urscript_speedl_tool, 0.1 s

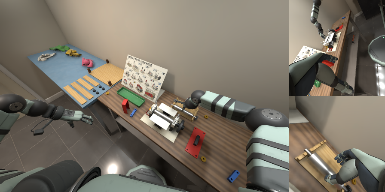R 305 608 421, -5 100 5, 60 -1 80, 50, tips 13 8 105, 18 70 106, 3 71 105, -10 72 102. L -343 502 234, 0 100 0, -97 0 -25, 81, tips 13 9 104, 20 -87 105, 6 -88 105, -8 -34 55. Base. Camera 686, 0 75 66, 100 0 0

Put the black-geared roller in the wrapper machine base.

speedl(in_tool([-0.005, -0.003, 0.027, 0.03, 0.03, 0.04]), a=5) # right
rq_move(95) # right
set_thumb([0.000, 0.000, 0.000]) # right
set_index([0.000, 0.000, 0.000]) # right
set_middle([0.000, 0.000, 0.000]) # right
set_ring([0.000, 0.000, 0.000]) # right
speedl(in_tool([0.000, 0.000, 0.000, 0.00, 0.00, 0.00]), a=5) # left
rq_move(0) # left
set_thumb([0.000, 0.000, 0.000]) # left
set_index([0.000, 0.000, 0.000]) # left
set_middle([0.000, 0.000, 0.000]) # left
set_ring([0.000, 0.000, 0.000]) # left
set_base([0.000, 0.000, 0.00])
